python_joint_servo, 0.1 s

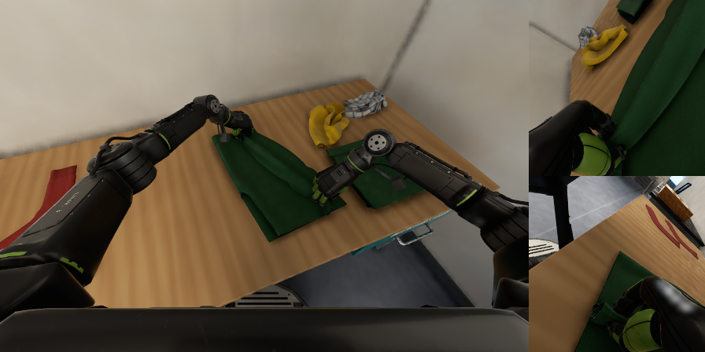R joints 47 50 -58 97 99 -80 -77, 394 -193 840, 1 0 -100, -39 92 0, 0, tips 16 44 122, 20 59 125, 4 59 125, -13 54 122, -28 56 110. L joints 68 13 -72 40 88 -46 -56, 678 84 833, 22 9 -97, -40 92 -1, 0, tips 16 -44 122, 20 -60 125, 4 -58 125, -13 -54 122, -28 -56 109. Torso joints 429. Base. Head 0 54. Camera 97 -1 1388, 58 0 -81, 0 -100 0
right.servo_j([0.812, 0.878, -1.004, 1.690, 1.733, -1.394, -1.352])
right.gripper.move(0.000)
right.move_thumb(0.016, 0.044, 0.122)
right.move_index(0.020, 0.059, 0.125)
right.move_middle(0.004, 0.059, 0.125)
right.move_ring(-0.013, 0.054, 0.122)
right.move_little(-0.028, 0.056, 0.110)
left.servo_j([1.193, 0.233, -1.262, 0.694, 1.537, -0.805, -0.975])
left.gripper.move(0.000)
left.move_thumb(0.016, -0.044, 0.122)
left.move_index(0.020, -0.060, 0.125)
left.move_middle(0.004, -0.058, 0.125)
left.move_ring(-0.013, -0.054, 0.122)
left.move_little(-0.028, -0.056, 0.109)
torso.move(0.429)
base.move(0.000, 0.000, 0.000)
head.move(-0.001, 0.948)

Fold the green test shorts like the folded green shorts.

right.servo_j([0.824, 0.883, -0.998, 1.723, 1.737, -1.403, -1.315])
right.move_thumb(0.018, 0.066, 0.111)
right.move_index(0.020, 0.043, 0.119)
right.move_middle(0.005, 0.050, 0.121)
right.move_ring(-0.013, 0.053, 0.122)
right.move_little(-0.028, 0.056, 0.109)
left.servo_j([1.194, 0.246, -1.262, 0.712, 1.534, -0.810, -0.967])
left.move_thumb(0.018, -0.066, 0.111)
left.move_index(0.020, -0.044, 0.119)
left.move_middle(0.005, -0.050, 0.121)
left.move_ring(-0.012, -0.054, 0.122)
